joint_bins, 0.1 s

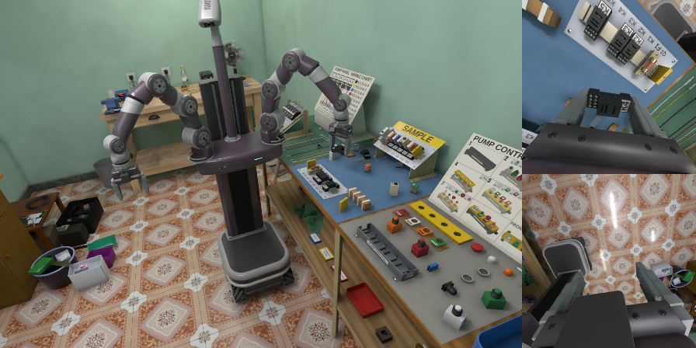R joints 60 10 22 103 0 45 -60, 240 -497 141, 0 0 -100, 0 -100 0, 94. L joints 44 7 23 107 -2 44 72, 295 425 137, -3 0 -100, -90 -43 3, 71. Torso joints 636. Base. Camera 1386 -256 776, -83 22 -51, 31 94 -10

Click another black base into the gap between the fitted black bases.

128 128 128 128 128 128 128 255 117 131 128 126 127 130 173 166 128 128 128 128
